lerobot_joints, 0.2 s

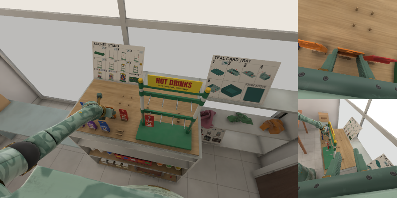R joints 43 73 -20 86 -75 92 69, 460 -383 585, 38 84 -40, 90 -22 39, 31. L joints 18 34 -34 69 39 -46 34, 503 351 84, 55 0 -83, 0 -100 0, 47. Torso joints 600. Base. Head 12 50. Camera 89 16 774, 63 13 -77, 21 -98 0
{"right_j1.pos": 42.7, "right_j2.pos": 73.2, "right_j3.pos": -19.9, "right_j4.pos": 85.9, "right_j5.pos": -74.7, "right_j6.pos": 91.9, "right_j7.pos": 69.1, "right_grip.pos": 29, "left_j1.pos": 18.0, "left_j2.pos": 33.6, "left_j3.pos": -34.2, "left_j4.pos": 69.3, "left_j5.pos": 38.8, "left_j6.pos": -45.5, "left_j7.pos": 34.4, "left_grip.pos": 43, "t1.pos": 600.0, "forward.pos": 0.0, "left.pos": 0.0, "turn_left.pos": 0.0, "pan.pos": 12.0, "tilt.pos": 49.9}

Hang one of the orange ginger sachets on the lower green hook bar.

{"right_j1.pos": 42.7, "right_j2.pos": 73.2, "right_j3.pos": -19.9, "right_j4.pos": 85.9, "right_j5.pos": -74.6, "right_j6.pos": 91.9, "right_j7.pos": 69.1, "right_grip.pos": 29, "left_j1.pos": 17.5, "left_j2.pos": 34.3, "left_j3.pos": -33.8, "left_j4.pos": 71.3, "left_j5.pos": 39.1, "left_j6.pos": -47.1, "left_j7.pos": 35.4, "left_grip.pos": 38, "t1.pos": 600.0, "forward.pos": -0.1, "left.pos": 0.0, "turn_left.pos": 0.0, "pan.pos": 11.9, "tilt.pos": 49.9}
